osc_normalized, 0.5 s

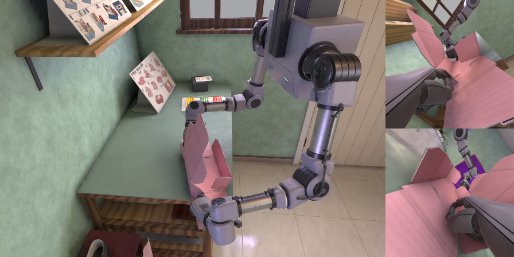R 417 -151 797, 36 27 -89, -7 96 26, 0, tips 33 78 94, 27 111 121, 5 40 64, -11 38 58, -27 36 54. L 437 209 808, 20 -38 -90, -10 91 -41, 0, tips 32 -78 95, 26 -110 122, 5 -40 64, -11 -38 58, -27 -36 54. Base. Camera 553 811 1653, -13 -80 -58, -98 19 -4

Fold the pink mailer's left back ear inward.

[0.000, 0.000, 0.000, 0.000, 0.000, 0.000, 1.00, 0.000, 0.000, 0.000, 0.000, 0.000, 0.000, 0.000, 0.000, 0.000, 0.000, 0.000, 0.000, 0.000, 0.000, 0.000, -0.094, -0.458, -0.041, -0.192, -0.187, 0.225, 0.99, 0.000, 0.000, 0.000, -0.001, 0.006, 0.004, 0.000, 0.000, 0.000, 0.000, 0.000, 0.000, 0.000, 0.000, 0.000, 0.000, 0.000, 0.000]
